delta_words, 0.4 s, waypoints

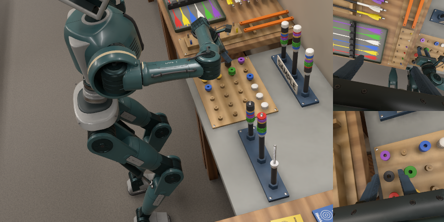R 70 1196 1432, 46 88 11, 20 1 -98, 44. L 26 873 1671, 0 100 0, 21 0 -98, 110. Base. Camera 2049, -11 72 69, 99 16 0

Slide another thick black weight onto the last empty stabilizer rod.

R right 1 down 37 away 2 L right 0
